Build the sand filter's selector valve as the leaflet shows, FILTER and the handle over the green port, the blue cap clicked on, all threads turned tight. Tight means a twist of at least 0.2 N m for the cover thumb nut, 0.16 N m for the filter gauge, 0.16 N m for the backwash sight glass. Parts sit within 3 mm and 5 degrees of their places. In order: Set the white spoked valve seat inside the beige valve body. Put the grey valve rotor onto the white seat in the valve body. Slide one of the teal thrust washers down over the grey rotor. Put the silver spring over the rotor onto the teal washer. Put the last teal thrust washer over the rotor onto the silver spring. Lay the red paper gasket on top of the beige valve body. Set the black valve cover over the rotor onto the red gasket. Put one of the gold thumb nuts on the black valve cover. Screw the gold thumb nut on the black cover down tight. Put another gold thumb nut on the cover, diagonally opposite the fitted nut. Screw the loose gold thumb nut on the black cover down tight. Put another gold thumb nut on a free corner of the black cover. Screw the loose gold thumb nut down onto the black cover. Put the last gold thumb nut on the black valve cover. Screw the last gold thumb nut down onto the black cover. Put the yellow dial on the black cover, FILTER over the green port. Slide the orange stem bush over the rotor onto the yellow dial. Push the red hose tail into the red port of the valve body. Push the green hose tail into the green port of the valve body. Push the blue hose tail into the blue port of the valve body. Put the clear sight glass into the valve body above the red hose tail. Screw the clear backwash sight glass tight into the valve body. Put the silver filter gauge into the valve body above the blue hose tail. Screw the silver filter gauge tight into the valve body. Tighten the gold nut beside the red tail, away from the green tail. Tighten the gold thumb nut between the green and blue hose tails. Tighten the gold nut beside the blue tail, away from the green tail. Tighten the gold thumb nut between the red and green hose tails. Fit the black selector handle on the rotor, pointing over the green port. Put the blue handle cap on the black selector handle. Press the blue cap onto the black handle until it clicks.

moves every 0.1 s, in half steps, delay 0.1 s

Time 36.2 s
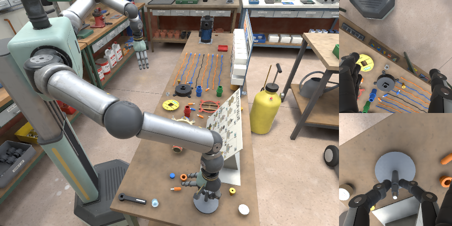C541 R528694347499600500419500558011t500484645i523602630m500513647r477601630e464581344 L446639550500600500471500596126t500576645i523426647m500426647r477426647e385544585

Ri500493505r500494505
Rt500523488i500494505m500466479r500494505
Ri500494505r500494505
Ri500493504r500493505
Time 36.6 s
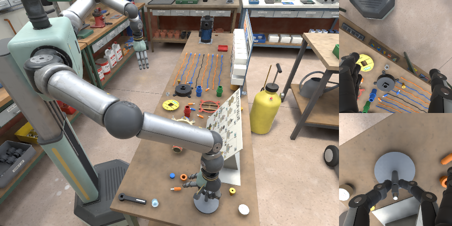C541 R528694347499600500419499558009t500485644i523595636m500512646r477595636e464581344 L446639550500600500471500596126t500576645i523426647m500426647r477426647e385544585

Ri500494504r500493504
Ri500496503r500496503
Ri500493504r500495503
Ri500496503r500495503
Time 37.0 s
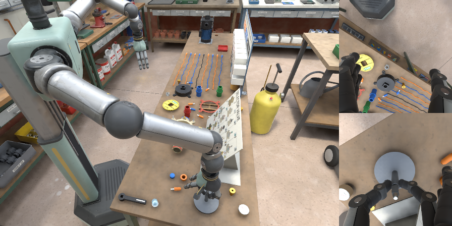C541 R528694347499600500419499558009t500485644i523589640m500512646r477589640e464581344 L446639550500600500471500596126t500576645i523426647m500426647r477426647e385544585

Ri500499500r500498501
Ri500499500r500499501
Ri500503498r500499501
Rr500499500
